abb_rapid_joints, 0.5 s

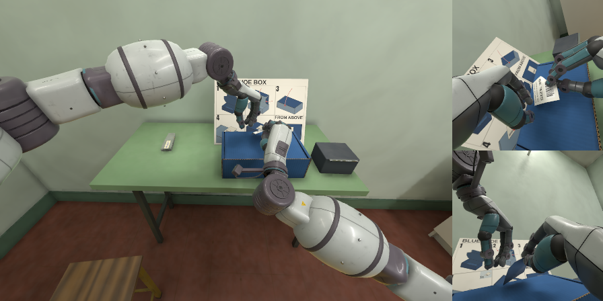R joints 71 37 -53 124 -46 -76 105, 789 -119 945, 95 10 -31, 32 -50 81, 0, tips 19 57 151, 30 65 153, 6 63 153. L joints 128 29 -85 88 85 -58 8, 849 -52 945, 4 0 -100, -61 79 -2, 15, tips 21 -41 153, 30 -75 154, 6 -76 155. Torso joints 290. Base. Head 2 37. Camera 262 3 1254, 80 3 -60, 3 -100 0
T_ROB_R: MoveAbsJ [71.2,37.3,-53.1,124.3,-46.3,-76.0,104.7], vmax, fine, tool0;
T_ROB_R: g_MoveTo 0.0;
T_ROB_R: Set_thumb [19.4,56.5,150.9];
T_ROB_R: Set_index [30.3,65.1,153.3];
T_ROB_R: Set_middle [5.8,63.3,153.0];
T_ROB_L: MoveAbsJ [127.8,29.0,-84.9,88.1,85.2,-58.4,7.8], vmax, fine, tool0;
T_ROB_L: g_MoveTo 14.6;
T_ROB_L: Set_thumb [21.4,-40.6,153.2];
T_ROB_L: Set_index [30.0,-75.5,154.5];
T_ROB_L: Set_middle [5.7,-75.7,154.9];
Set_torso [290.3];
Set_base [0.0,0.0,0.0];
Set_head [2.0,36.9];

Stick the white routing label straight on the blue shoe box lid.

T_ROB_R: MoveAbsJ [70.3,37.7,-53.1,125.9,-42.8,-77.8,101.8], vmax, fine, tool0;
T_ROB_R: Set_thumb [29.4,75.5,142.9];
T_ROB_R: Set_index [29.1,48.4,145.3];
T_ROB_R: Set_middle [6.5,58.6,150.9];
T_ROB_L: MoveAbsJ [127.2,22.8,-86.9,85.0,82.1,-56.2,11.7], vmax, fine, tool0;
T_ROB_L: g_MoveTo 14.7;
T_ROB_L: Set_thumb [21.5,-40.7,153.2];
T_ROB_L: Set_index [30.0,-76.0,154.6];
T_ROB_L: Set_middle [5.7,-75.6,154.9];
Set_torso [288.6];
